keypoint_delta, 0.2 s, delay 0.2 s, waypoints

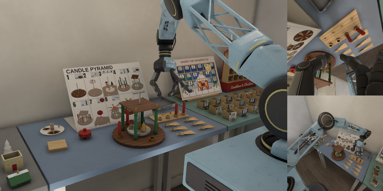R 117 387 1282, 2 95 -31, 99 -6 -13, 29, tips 0 -27 176, 30 125 157, 0 25 178, -30 122 159. Camera 534, 1 30 95, 100 -3 0

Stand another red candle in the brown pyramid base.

R589522537469498515465498476t500500500i500499500m500500500r500503497
